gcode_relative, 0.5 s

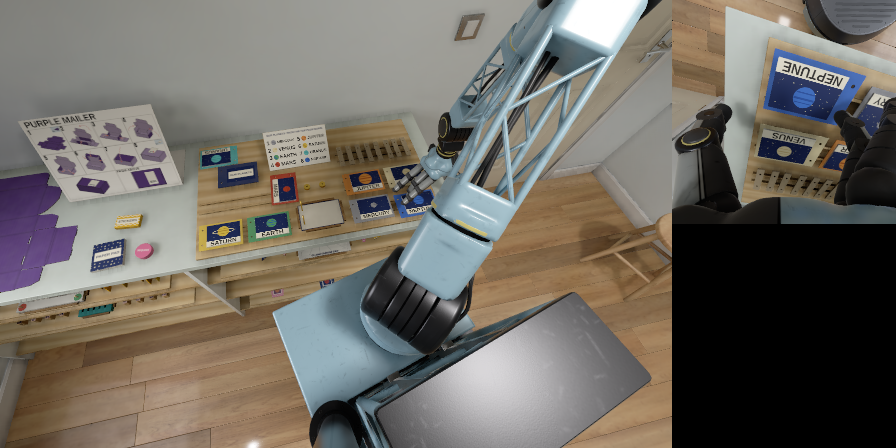R 419 -410 83, 0 0 -100, 4 100 0, 143, tips 0 -85 176, 30 125 157, 0 82 179, -30 125 157. Camera -1 174 940, 44 -21 -87, -44 -90 0

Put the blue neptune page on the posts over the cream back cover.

G91 G1 X-8.5 Y23.0 Z-9.8 A0.0 B-0.1 C-6.9 S109.9
M100 (thumb) 0.0 11.1 -0.2
M100 (middle) 0.0 -17.5 -0.4
